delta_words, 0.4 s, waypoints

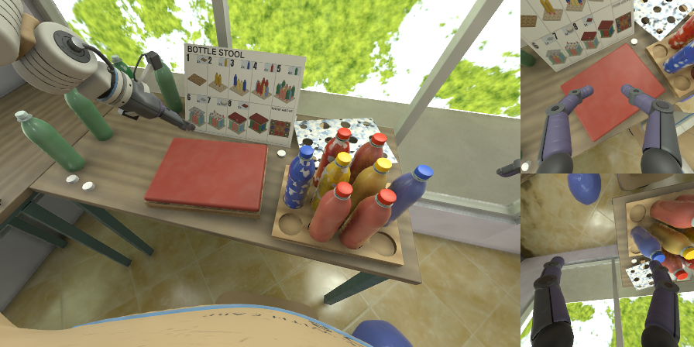R 447 261 171, 7 99 13, -90 0 44, 126, tips 0 -74 146, 0 74 147. L -184 327 401, 36 81 47, 78 2 -62, 41, tips 0 29 146, 0 -29 146. Base. Head 9 53. Camera 1388, 0 80 60, 100 0 0

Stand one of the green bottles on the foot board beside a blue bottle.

R right 0t500500500i500500500 L left 134 away 68 tipaway 3 ccw 19 tipleft 1 open 1t500500500i500500500 B500500500
